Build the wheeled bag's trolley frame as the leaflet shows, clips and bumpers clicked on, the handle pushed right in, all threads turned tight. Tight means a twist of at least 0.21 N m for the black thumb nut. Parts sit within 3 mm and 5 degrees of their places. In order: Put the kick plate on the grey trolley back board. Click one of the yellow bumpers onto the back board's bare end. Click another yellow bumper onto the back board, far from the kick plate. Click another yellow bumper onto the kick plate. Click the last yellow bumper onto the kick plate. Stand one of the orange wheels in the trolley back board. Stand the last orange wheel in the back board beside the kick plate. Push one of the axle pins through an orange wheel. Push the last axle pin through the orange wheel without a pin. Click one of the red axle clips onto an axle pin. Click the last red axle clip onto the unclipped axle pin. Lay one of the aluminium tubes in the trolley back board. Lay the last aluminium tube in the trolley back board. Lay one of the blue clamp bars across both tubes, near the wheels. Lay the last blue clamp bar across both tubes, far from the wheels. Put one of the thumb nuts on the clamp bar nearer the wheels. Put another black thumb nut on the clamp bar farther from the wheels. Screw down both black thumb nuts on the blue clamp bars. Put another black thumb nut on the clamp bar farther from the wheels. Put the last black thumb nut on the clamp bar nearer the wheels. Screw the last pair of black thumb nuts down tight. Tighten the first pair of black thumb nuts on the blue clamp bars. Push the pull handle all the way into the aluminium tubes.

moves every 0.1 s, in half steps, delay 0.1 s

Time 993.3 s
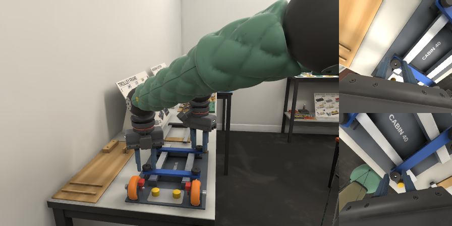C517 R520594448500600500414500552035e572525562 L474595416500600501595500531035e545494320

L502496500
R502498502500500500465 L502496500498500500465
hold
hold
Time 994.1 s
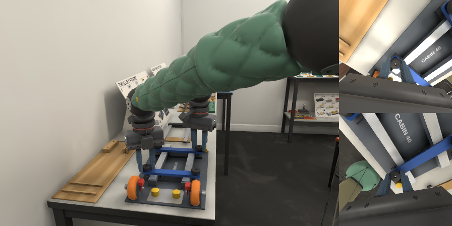C517 R520594448500600500416500554026e572525562 L474595416500600500596500528027e545494320

R504496502500614500500 L502496502500614500500e492528504
R502496502500618500500 L502496500500618500500
R502496500500620500500e496508494 L502496500500620500500e492528504
R502496502500616500500 L502496500500616500500
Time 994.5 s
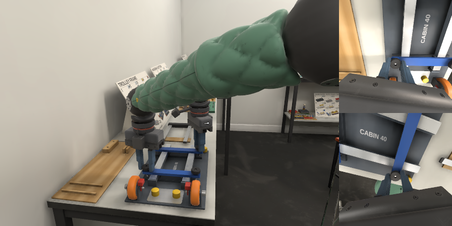C517 R520594448500600500478500598026e572526562 L474595416500600500588500452027e545497319

R502496502500618500500 L502496502500618500500e490524510
R502496502500618500500 L504496502500618500500
R504496502500620500500 L504496502500618500500e492522508
R504496502500618500500 L502496500500618500500
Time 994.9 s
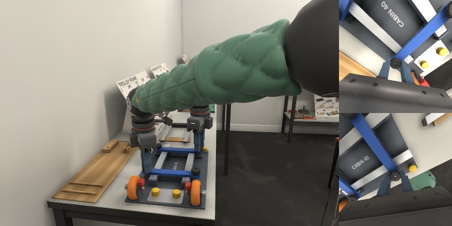C517 R520594448500600500558500581026e572527562 L474595416500600500523500403027e545500317

R504496502502616500500 L502496500500618500500e492522508
R502496502502616500500 L502496500500616500500
R502496502500616500500 L502496500500616500500e492524508
R504496502500618500500 L502496500500618500500e492524508
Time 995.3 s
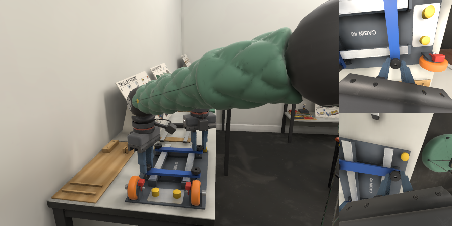C517 R520594448500600500599500511026e572528562 L474595416500600500443500418027e545502316

R504496502500616500500 L502496500500616500500e492518510
R504496502500618500500 L502496500500618500500
R504496502500616500500e498512494 L502496500500616500500e492522510
R504496502500618500500 L502496500500618500500
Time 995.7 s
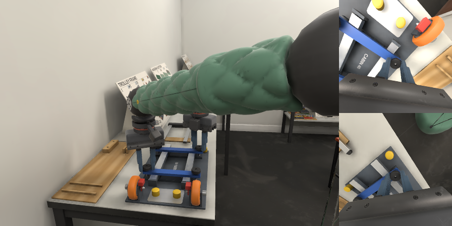C517 R520594448500600500568500427026e573530562 L475595416500600500400500497027e545505315

R504496502500620500500 L502496500500620500500e491516514
R504496502500620500500 L500496500500620500500
R504496502500618500500 L500496500500618500500e491516514
R504496502500618500500 L500496500500618500500
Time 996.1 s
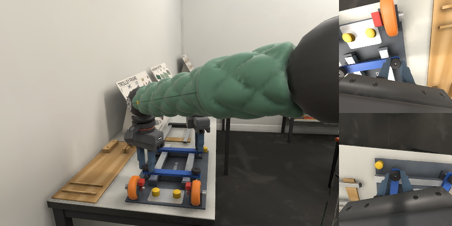C517 R520594448500600500501500400026e573532562 L475595416500600500424500565027e545507315

R504496500500616500500 L500496500498616500500e491520514
R504496500500620500500 L500496500500620502500e491518514
R504496500500616500500 L500496500500616502500
R504496502500618500500e498516494 L502496502500618502500e492516510
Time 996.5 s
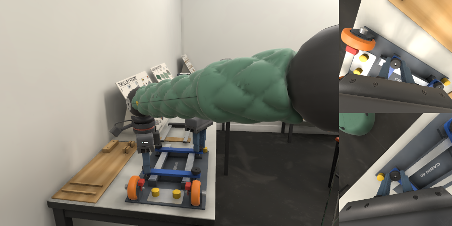C517 R520594448500600500427500432026e573534562 L475595416501600500497500600027e545509314

R502496502500618500500 L500496502500618502500
R502496502500610500500 L500496502500610502500e493514512
R502496502500570500500 L502496502500572500500
R504496502500526500500
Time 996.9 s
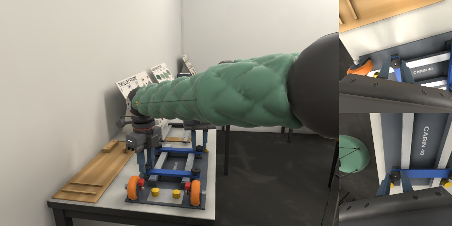C517 R520594448500600500400500504026e573537562 L474595416500600500569500572027e545510314

hold
hold
R502496500500500500510 L502496500500500500510
R502496500500500500508 L502496500500500500508
hold
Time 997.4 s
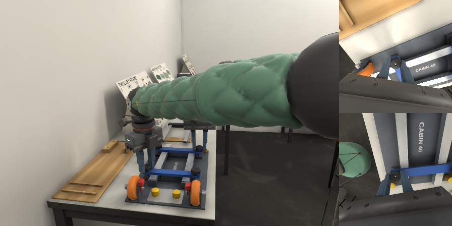C517 R520594448500600500400500509026e573537562 L474595416500600500573500569027e545510314

hold
R502498502500492500500 L502496502500492500500
R502498502500456500500 L502496502500456500500
R504498502500416500500 L502496502500416500500e493502514
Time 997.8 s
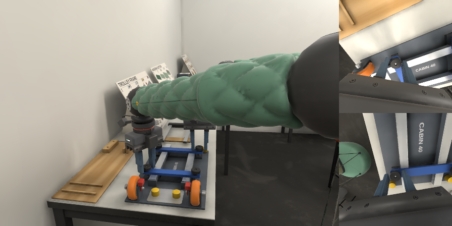C517 R520594448500600500400500507034e573537562 L474595416500600500571500570035e545511314

R504496502500394500500 L502498502500394500500
R502496502498388500500 L502496502500388500500e491498518
R502496502498388500500 L504496502498390500500
R502496502500386500500 L502494502498388500500e493498516
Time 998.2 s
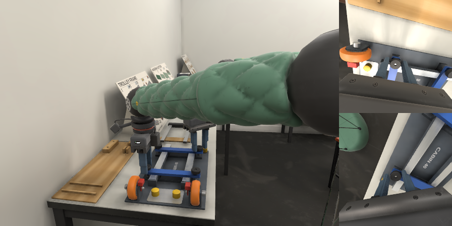C517 R520594448500600500418500443034e573535562 L474595416501600500512500599035e545509314

R502496500500388502500e494490490 L504496502500388500500
R502498500500386500500 L502496500500388500500
R502496500500388500500 L502496500500390500500e493502514
R502496502500388500500 L502498502498388500500
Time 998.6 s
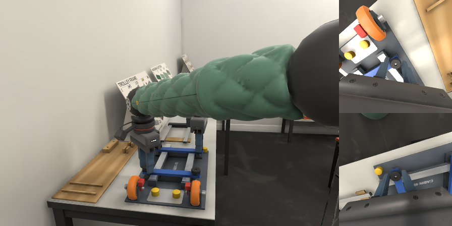C517 R520594448500600500485500401034e573532562 L474595416500600500437500578035e545508315

R502496502498386500500 L502496502498386500500e493498516
R502498502498386500500 L502496502500386500500
R502496502500388500500 L502494502500388500500e493498516
R502496502500390500500 L504496500500390500500
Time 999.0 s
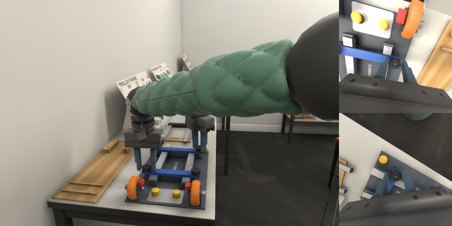C517 R520594448500600500561500421034e573531562 L474595416500600500400500508035e545506315

R502498500500388500500e496494494 L502496502500390500500e491498518
R502498502500390500500 L502498500500390500500
R502496500500390500500 L502496502500390500500e491500518
R504496502498388500500 L504496500498390500500
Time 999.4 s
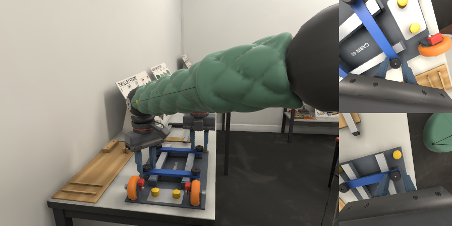C517 R520594448500600501599500488034e572528562 L474595416500600500424500435035e545504316

R502496502498386500500 L502494502500388500500e491494520
R502496502500396500500 L502496502500396500500
R502498500500432500500 L502496500500432500500
L504498500500472500500
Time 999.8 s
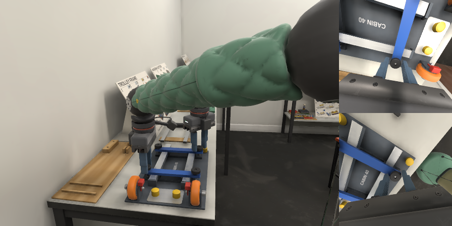C517 R520594448500600500579500561034e572527562 L474595416500600500491500400035e545501317

hold
R502496502500500500465 L502496502500500500465
hold
hold
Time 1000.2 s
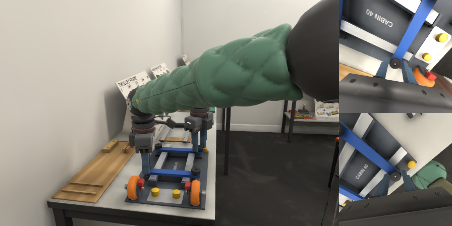C517 R520594448500600500571500570034e572527562 L474595415500600500504500400035e545501317

hold
R504496502500508500500 L502496502500508500500
R504498502500546500500 L502496502500546500500e493512512
R504498502500586500500 L502496502500586500500
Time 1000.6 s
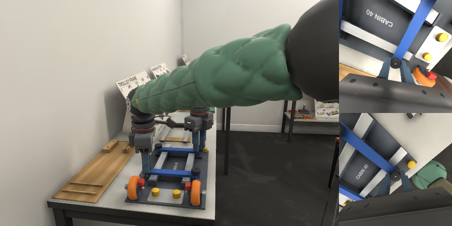C517 R520594448500600500572500569027e572527562 L474595416500600500502500400026e545501317

R504498502500608500500 L502496500500606502500e491520512
R504498500500616500500 L502496500500614502500
R502498500500616500500e496510492 L502496500500614500500e491520512
R502498500500608500500 L502496500500614500500
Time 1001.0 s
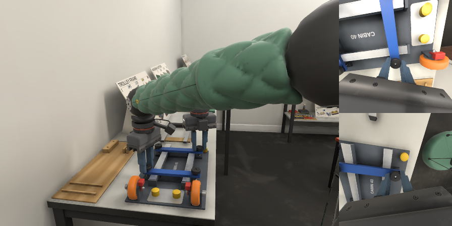C517 R520594448500600500600500508027e572529562 L474595416500600500438500421026e545503316

R502502502500568500500 L502498502500612500500e492520510
R502506502500526500500 L502496502500612500500
L502496502500614500500e492520510
L502496502500614500500e492520510
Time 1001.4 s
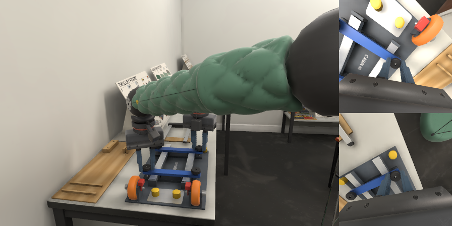C517 R520594448500600500590500457027e572529562 L474595416500600500401500490026e545506315

L502496502500612500500e493514512
L502498502500614500500
L502498502500614500500e494518508
L502498500500616500500
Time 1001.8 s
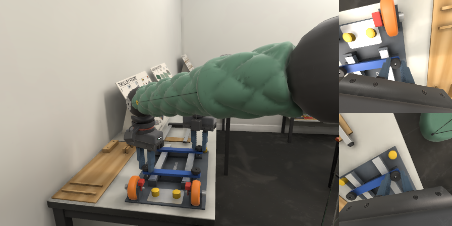C517 R520594448500600500590500457027e572529562 L474595416500600500423500564027e545507315

L502498502500618500500e493514512
L502498502500614500500
L502496502500616500500e493514512
L502496502500610500500
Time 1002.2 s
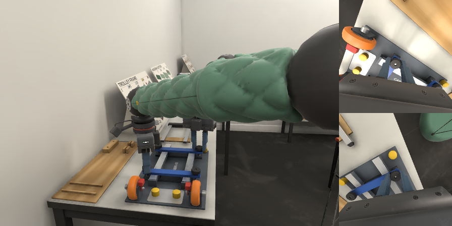C517 R520594448500600500590500457027e572529562 L474595416500600500492500600028e545509315

L502496502500572500500
hold
hold
hold
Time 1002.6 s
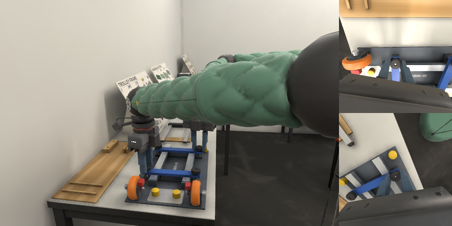C517 R520594448500600500590500457027e572529562 L474595416500600500543500591027e545511314

R502502502500544500500 L504500500
R502500502500588500500 L504504500500500500500
R502498502500612500500
R502498502500612500500
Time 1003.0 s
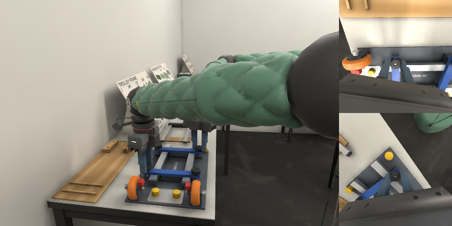C517 R520594448500600500573500432027e573530562 L474595416500600500543500590027e545511314

R502498502500616500500e498514494
R502498502500614500500
R502498502500614500500
R502498502500614500500
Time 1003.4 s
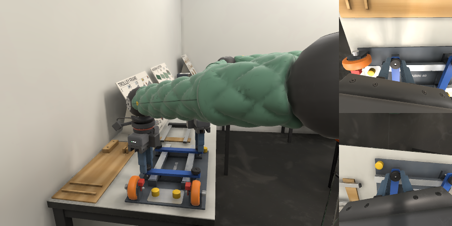C517 R520594448500600500502500400027e573532562 L474595416500600500543500590027e545511314

R502498502500614500500
R502498502500616500500e498512494
R502498502500618500500
R502498504500610500500
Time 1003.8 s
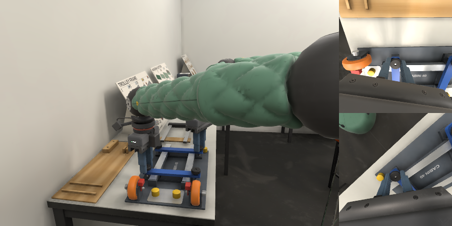C517 R520594447500600500430500429027e573535562 L474595416500600500543500590027e545511314

R502498502500572500500
R502498502500530500500
hold
hold
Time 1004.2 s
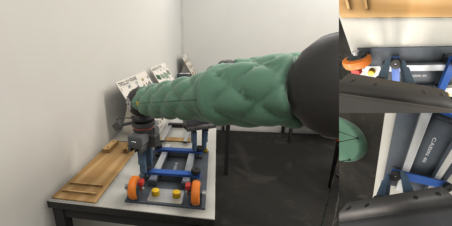C517 R520594448500600500404500472026e573536562 L474595416500600500543500590027e545511314

L502500500
R502498502500502500510 L502498500500500500510
L502496500500498500509
Le493502514
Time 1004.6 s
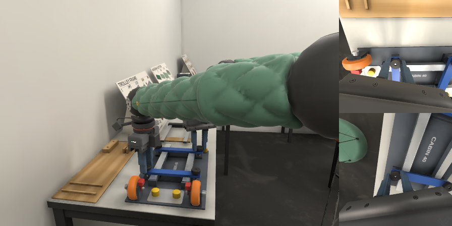C517 R520594448500600500404500473026e573536562 L474595416500600500543500590036e545511314

L504496502500500500500
hold
hold
hold
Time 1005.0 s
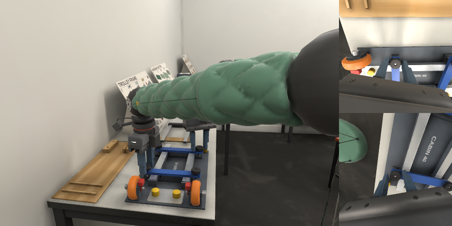C517 R520594448500600500404500474036e573536562 L474595416500600500542500591036e545510314

hold
R502494500500498500500 L502492502500498500500
R500474502500490500500 L504474502500490500500
R496456502500476500500 L508456500500478500500
R488458505500444500500 L518458497500446500500e500488502
